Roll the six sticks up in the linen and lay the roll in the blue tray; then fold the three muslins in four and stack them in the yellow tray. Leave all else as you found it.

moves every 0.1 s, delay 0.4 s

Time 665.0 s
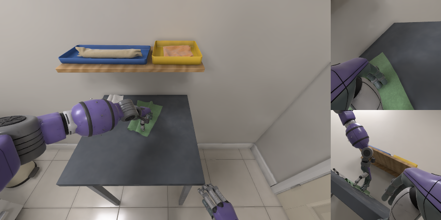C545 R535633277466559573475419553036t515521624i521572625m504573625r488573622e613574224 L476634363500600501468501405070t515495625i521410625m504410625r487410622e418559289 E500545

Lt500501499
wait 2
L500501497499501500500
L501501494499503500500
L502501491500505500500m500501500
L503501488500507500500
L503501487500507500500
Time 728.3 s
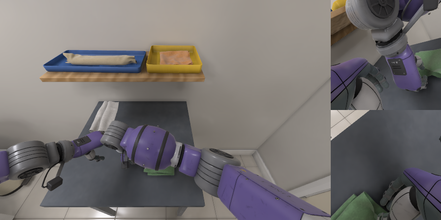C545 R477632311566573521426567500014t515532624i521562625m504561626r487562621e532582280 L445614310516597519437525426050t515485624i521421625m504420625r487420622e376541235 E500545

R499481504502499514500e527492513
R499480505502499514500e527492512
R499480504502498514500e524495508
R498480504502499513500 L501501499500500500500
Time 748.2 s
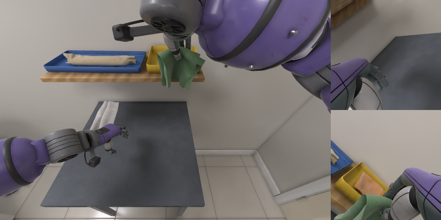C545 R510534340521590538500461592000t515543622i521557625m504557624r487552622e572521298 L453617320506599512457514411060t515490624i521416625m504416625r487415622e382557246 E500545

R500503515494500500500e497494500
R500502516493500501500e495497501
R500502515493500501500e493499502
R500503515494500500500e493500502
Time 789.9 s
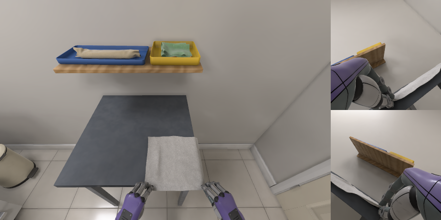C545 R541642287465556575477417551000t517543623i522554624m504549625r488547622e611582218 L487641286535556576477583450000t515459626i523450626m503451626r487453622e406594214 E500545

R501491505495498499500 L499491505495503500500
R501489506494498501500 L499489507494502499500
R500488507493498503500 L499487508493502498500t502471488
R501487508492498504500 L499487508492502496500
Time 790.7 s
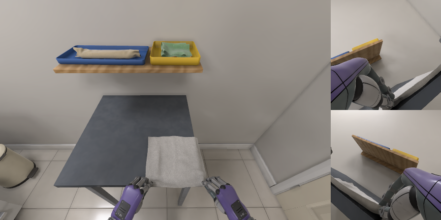C545 R541636289462564567473423558000t517543623i522554624m504549625r488547622e617575220 L486636289538564567474577442000t516458626i523450626m504451626r487453622e401590214 E500545

R501488511491499504500 L499487511491501496500
R501488512491500503500 L499488511490500496500
R501488513490501503500 L500488513490499496500
R500490513489502502500 L499489514490498497500
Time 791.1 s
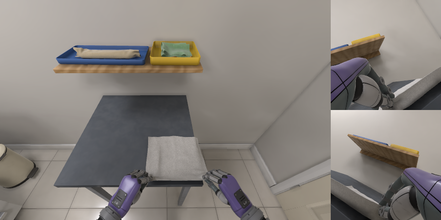C545 R541631293456568558477429566000t517543623i522554625m504549625r488547622e620569223 L486631292544569558477571433000t516458626i523449626m504451626r487453622e397587216 E500545

R500489515489502502500 L499490515489497498500
R500490513489502502500 L500491513489498499500
R500494508 L500494507492499499500
L500498502
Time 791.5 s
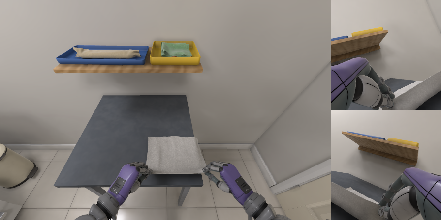C545 R541626297452573548480438575000t517543623i522554625m504549625r488547622e623564226 L486626297548573548480562424000t516458626i523449626m504451626r487453622e395585220 E500545

R500499500500500500500
hold
hold
hold
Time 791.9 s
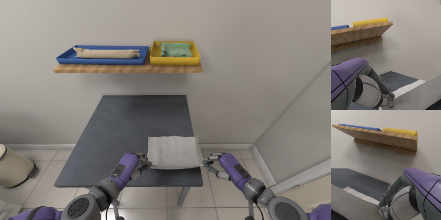C545 R541623302451578538483448584000t517543623i522554625m504549625r488547622e624561229 L486622302549578538484551416000t516458626i523449626m504451626r487453622e392582228 E500545

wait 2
R500496506495501501500 L500496506496499499500
R500493512490502502500 L499492512491498498500
R500491516488503501500 L499491516488498498500
R500493516488502501500 L499493516488498499500
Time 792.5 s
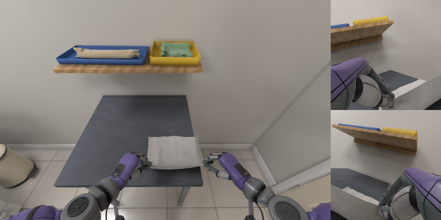C545 R541622302451578538483448584000t517543623i522554625m504549625r488547622e624561229 L486623301549578538484551415000t516458626i523449626m504451626r487453622e393582229 E500545

R500495516488502501500 L500495517488498499500
R500497517487502501500 L500497517487498500500
R500498517487502500500 L500498517487498500500
R500498517487502500500 L499498517487498500500
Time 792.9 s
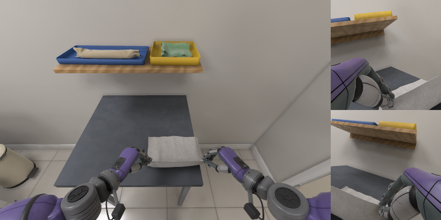C545 R541620306450581531486458590000t517543623i522554625m504549625r488547622e625559232 L485620305550581531487542410000t516458626i523449626m504451626r487453622e391580235 E500545

R500499517487502500500 L499498517487498499500
R500499517487502501500 L499498517487498499500
R500501517487502500500 L500500517488498500500
R500503516488502500500 L500503517488498501500
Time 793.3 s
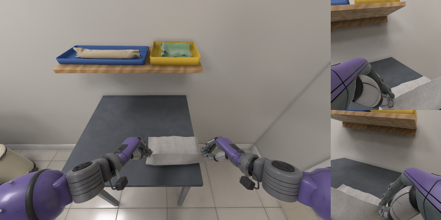C545 R541619312450585517489474596000t517543623i522554625m504549625r488547622e624557240 L485619312550585517490525404000t516458626i523449626m504451626r487453622e392578246 E500545

R500506516488502500500 L500506517488499500500
R500509517489502500500 L499509517489499500500
R500510517489501499500 L499510516490499501500
R500510516489501499500 L499510516490499501500e509497519
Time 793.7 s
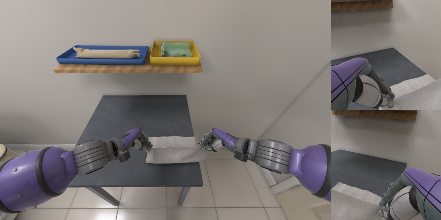C545 R541619318450586505492490599000t517544623i522554625m504549625r488547622e623556248 L485618318550586505493510401000t516458626i523449626m504451626r487453622e393575255 E500545

R500510517489501499500 L500510517489498501500
R500510516489501499500 L500510517489498501500
R500510516490501499500 L500510515490499501500
R500511514491501498500e488502519 L499510514491499501500
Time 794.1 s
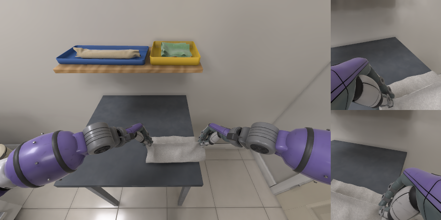C545 R541622325450586489494509599000t517544623i522554625m504549625r488547622e619557256 L485622325550586490495491401000t516458626i523449626m504451626r487453622e397574262 E500545

R499511512492501498500 L499511512491499502500
R499511511493501497500 L500512511492500503500
R499512510492500497500 L501512511493500503500
R500512510492500497500 L500511511493500503500
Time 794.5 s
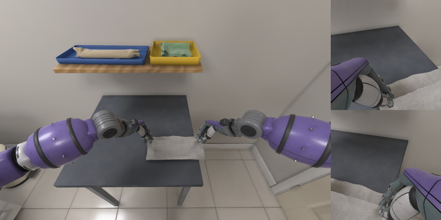C545 R541626331451584477496524597000t517544623i522554625m504549625r488547622e615559265 L485626331549584477497476403000t516458626i523449626m504451626r487453622e402574270 E500545

R500511511493500497500 L500511510492500503500
R500511510493500497500 L500511510493500503500
R500509509494501497500 L500510508494499502500
R500507506496501498500 L500507506496499502500
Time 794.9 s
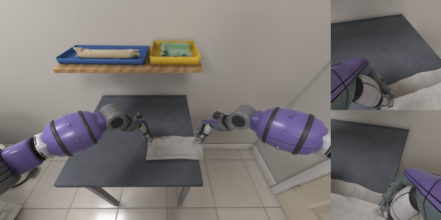C545 R541631336454582467497536593000t517544623i522554625m504549625r488547622e609561272 L485631335547582468498464407000t516457626i523449626m504451626r487453622e407574276 E500545

R500504503498500499500 L500503503498500501500
L500501501
hold
hold
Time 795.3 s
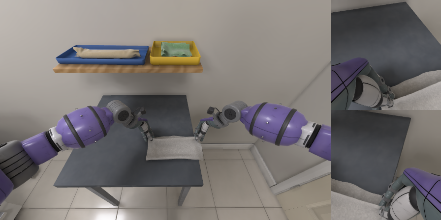C545 R541635339457580459499546589000t517544623i522554625m504549625r488547622e603563278 L485635339544580459500455411000t516457626i523449626m504451626r487453622e414575280 E500545

hold
hold
R501500501
hold
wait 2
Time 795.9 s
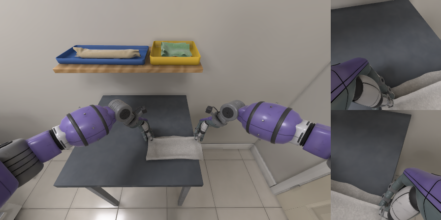C545 R541636340457580457500547588000t517544623i522554625m504549625r488547622e602563279 L485636340543580458500453412000t516457626i523449626m504451626r487453622e415575281 E500545

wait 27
R500501501497499499500 L500501502497501501500
R500501503494499497500 L500501504494501503500
R499501504493498497500 L501501505493502503500
R499501504493498497500 L500501505493502503500
R500501503493498497500 L501501504492502503500
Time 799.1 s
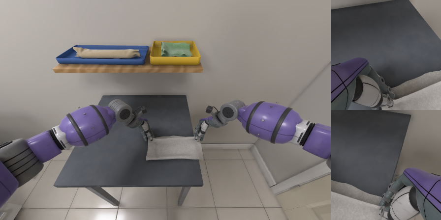C545 R541636340457580457500547588000t517544623i522554625m504549625r488547622e601563279 L485636340543580458500453412000t516457626i523449626m504451626r487453622e415575281 E500545

R500501503493498497500 L501500505493502503500
R500500502 L500500503496501502500
L500500501
R500500500500500499500
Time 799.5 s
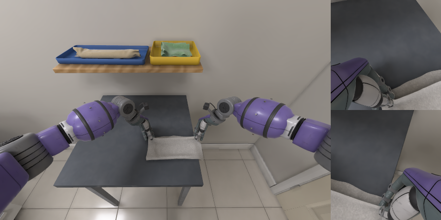C545 R541637341461577449499555584000t517544623i522554625m504549625r488547622e597563283 L485637341539577450500445416000t516457626i523449626m504451626r487453622e420574285 E500545

R500500500 L500500500
hold
hold
hold
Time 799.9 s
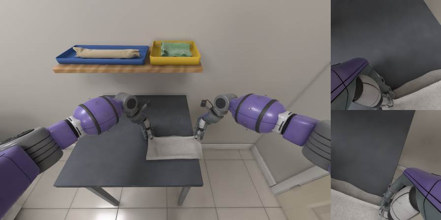C545 R541637342464574444499560580000t517544623i522554625m504549625r488547622e593563286 L485637342536574444500440420000t516457626i523449626m504451626r487453622e424573288 E500545

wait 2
R500498501499499499500t500513494i498492497m500497498r500502500 L500498501499501501500t502477491i496514494m500505496r500498500
R500496501498499499500t499501499i499501499m500506500r499510501 L500496501498501502500t500493496i498500499m499495498r500490501
R501496501t499487502i499509501m500514501r500515501 L500496501498501501500t500511499i499490500m500491498r500485501
Rt499483502i500511501m500512500r500515500 L499498500t500517500i500487500m500486500r500484500
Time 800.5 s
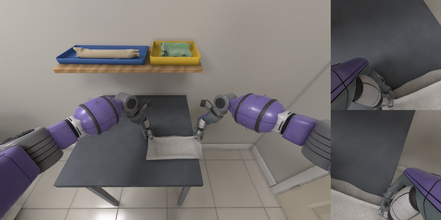C545 R541637342465575444500560580000t517544623i522554625m504549625r488547622e593563286 L485637342536575444500440420000t516457626i523449626m504451626r487453622e424573288 E500545

R501499500t499484502i500510501m500513501r501510499 L498499500t500518500i499485500m500486501
R501500500t499493500i500504500m500507500 L498500500t500509500i500494499m500491501r500494499
R502500500t500498500m500504500 Lm500497500
R503500500 L498500500t500499500
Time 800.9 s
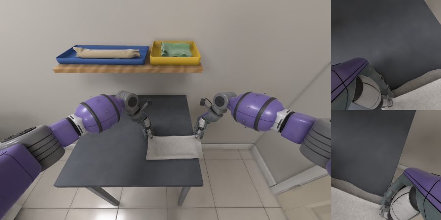C545 R541635342466574442500562579000t516542623i521557625m504555625r487556623e592563287 L485636342535574442500438421000t515458624i521444626m504446624r487444622e426572290 E500545

R507499502501500500500 L493499502502500500500
R511498504502500501500 L488498504503499499500
R514498506503501501500 L486498505503499499500e489495497
R515498506503501501500 L485498506503499499500
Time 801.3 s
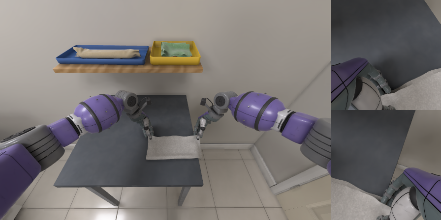C545 R542635342466574442500561579024t515527624i521566625m504567625r488566622e592563287 L484635342535574442500438421026t515474624i521433625m504433625r487433621e425572289 E500545

R515498506503501501500 L485497506503499499500
R514497504504501502500t500498500i500503500m500502500r500503500 L485497505504499498500t500503500i500498500m500498500r500497500
R512494501507501502500e516493489 L488494501507499498500
R510490497510501501500t500497500m500502500 L491490496509499499500i500498500m500498500
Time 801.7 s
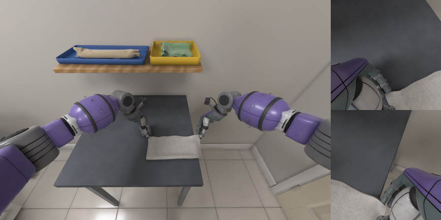C545 R546635344465575444500559580024t515527624i521566625m504567625r488566622e594562286 L480635344536575445501441419024t515473625i521433625m504433625r487433621e422571288 E500545

R509487494511501501500t500496500i500503500m500503500r500504500 L492488494511499499500t500503500i500496500m500496500r500497500
R508488493511501502500t500497500r500503500 L492488494511500499500i500497500m500498500r500498500
R508488494511501502500t500495500i500505500m500505500r500505500 L492488494511500498500t500505500i500495500m500495500r500496500
R508489494510501502500 L492488494510499498500
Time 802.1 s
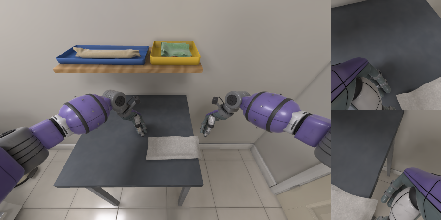C545 R551634346463577448499555583027t515526624i521568625m504568625r488568622e598561283 L475634346538577449500445417027t515474625i521432625m504432625r487431621e417570286 E500545

R504493496506500501500 L495493496506499499500
hold
hold
R500500501
